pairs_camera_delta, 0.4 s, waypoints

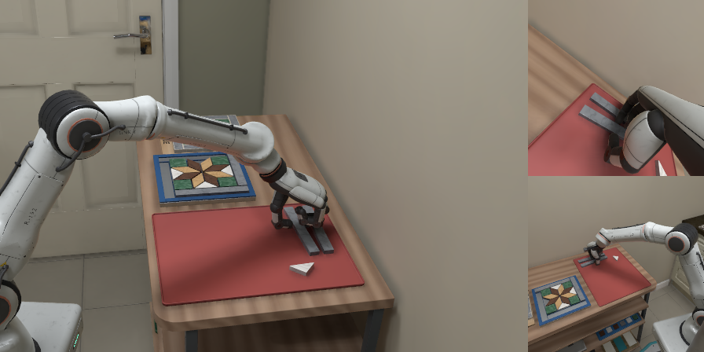R 84 130 1531, -5 86 51, 97 -7 23, 13, tips 25 43 154, 25 91 157, 9 62 105, -14 57 94, -31 56 84. Base. Camera 891, 6 -86 -50

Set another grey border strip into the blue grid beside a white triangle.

position x=+0 y=+4 z=+2 rotation rx=-0.3 ry=-0.3 rz=+0.5 grip=-1 thumb thumb_x=+0 thumb_y=+0 thumb_z=+0 index index_x=+0 index_y=-2 index_z=+0 middle middle_x=+0 middle_y=+0 middle_z=+0 ring ring_x=+0 ring_y=+0 ring_z=+0 little little_x=+0 little_y=+0 little_z=+0 | base forward=+0 left=+0 turn_left=+0.0
